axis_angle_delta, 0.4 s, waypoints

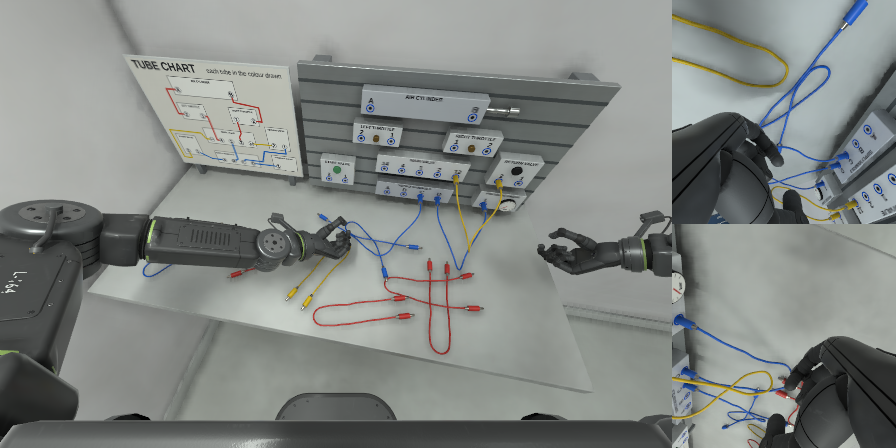R 444 -453 155, 53 85 -2, -5 0 -100, 14, tips 14 21 90, 14 59 92, 6 36 62, -9 34 56, -18 33 50. L 500 -33 133, 53 -82 22, 0 26 97, 14, tips 14 -21 90, 14 -59 92, 5 -36 63, -8 -33 56, -18 -32 50. Base. Head 0 52. Camera 127 -1 614, 62 0 -78, 0 -100 0

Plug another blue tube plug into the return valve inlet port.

right position: 0.2 0.0 -0.1; rotation: 0.06 1.00 0.02 0.1; gripper: 1.5; thumb: 0.0 0.0 0.0; index: 0.0 0.0 -0.1; middle: 0.0 0.1 0.0; ring: 0.0 0.0 0.0; little: 0.0 0.0 0.0
left position: 0.1 -0.1 -0.1; rotation: -0.09 0.98 0.16 0.1; gripper: 1.4; thumb: 0.0 0.0 0.0; index: 0.0 0.0 0.0; middle: 0.0 0.0 0.0; little: 0.0 0.0 0.0
base: -4.4 -4.3 9.0
head: -0.1 -0.1
